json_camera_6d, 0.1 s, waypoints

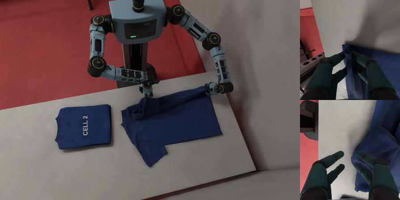R -30 -46 1426, -8 39 92, 46 83 -31, 27, tips 19 -21 131, 19 22 131, -19 21 131, -19 -21 131. L 413 -80 1474, -26 -2 97, 19 98 7, 0, tips 19 4 131, 19 -10 133, -19 1 129, -19 14 130. Base. Camera 1362, 5 -37 -93
{"right": {"position": [-0.030, -0.046, 1.426], "rotation": [0.882, -0.401, 0.249, 0.465, 0.829, -0.311], "gripper": 0.027, "thumb": [0.019, -0.021, 0.131], "index": [0.019, 0.022, 0.131], "middle": [-0.019, 0.021, 0.131], "ring": [-0.019, -0.021, 0.131]}, "left": {"position": [0.413, -0.080, 1.474], "rotation": [0.947, -0.201, 0.249, 0.189, 0.979, 0.073], "gripper": 0.000, "thumb": [0.019, 0.004, 0.131], "index": [0.019, -0.010, 0.133], "middle": [-0.019, 0.001, 0.129], "ring": [-0.019, 0.014, 0.130]}, "base": [0.000, 0.000, 0.000]}

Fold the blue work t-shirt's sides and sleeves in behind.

{"right": {"position": [-0.029, -0.035, 1.437], "rotation": [0.972, -0.188, 0.140, 0.226, 0.906, -0.358], "gripper": 0.026, "thumb": [0.019, -0.022, 0.131], "index": [0.019, 0.022, 0.131], "middle": [-0.019, 0.021, 0.131], "ring": [-0.019, -0.022, 0.131]}, "left": {"position": [0.413, -0.080, 1.474], "rotation": [0.947, -0.199, 0.251, 0.188, 0.980, 0.066], "gripper": 0.000, "thumb": [0.019, -0.022, 0.115], "index": [0.019, 0.030, 0.104], "middle": [-0.019, 0.029, 0.105], "ring": [-0.019, -0.018, 0.111]}, "base": [0.000, 0.000, 0.000]}
